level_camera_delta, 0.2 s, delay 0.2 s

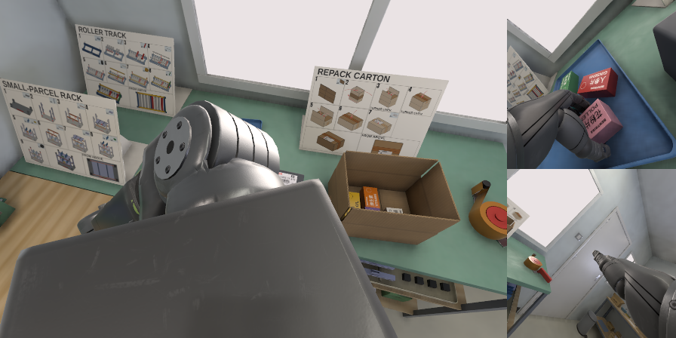R 526 476 -280, 46 77 45, 55 -64 53, 25, tips 47 87 63, 22 121 82, 4 129 85, -15 122 82, -34 104 71. L -84 736 435, -7 100 -1, 15 0 -99, 59, tips 13 -4 104, 17 -75 106, 3 -75 106, -11 -76 102, -22 -75 92. Base. Head 75 57. Camera 1576, 0 83 55, 100 0 0

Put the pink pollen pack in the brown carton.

R500500500500500500499t500500500i500500500r499499500 L500501500500500500482t500488500i500510500m500511500r501511500l499511500 B500500500
